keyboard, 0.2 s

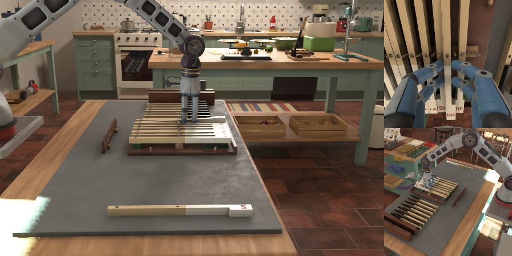R -7 392 1322, -3 100 -1, -4 0 100, 12, tips 18 -15 146, 18 14 147, -18 14 146, -18 -14 146. Base. Camera 1286, 0 31 95, 100 -1 0

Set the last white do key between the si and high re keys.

> z3 thumb 0 -2 0 index 0 2 1 middle 0 2 1 ring 0 -1 0
